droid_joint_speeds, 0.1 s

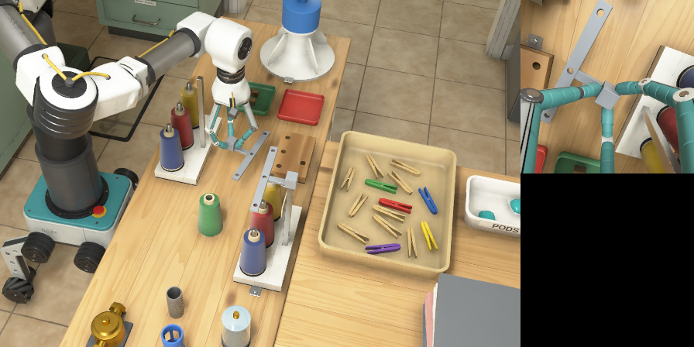R joints 70 43 -88 110 72 -84 -99, 537 -155 94, 1 1 -100, -97 24 0, 20, tips 0 -14 200, 15 9 198, -15 9 198. Torso joints 464. Base. Camera 779 -1217 1214, -10 65 -75, 98 19 3

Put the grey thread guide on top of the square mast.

[0.05, 0.00, 0.11, 0.06, 0.08, -0.18, 0.72, 0.97, 0.000, 0.000, 0.000, 0.000, 0.000, 0.000, 0.000, 0.000, 0.000, 0.000, 0.000, 0.000, 0.00]
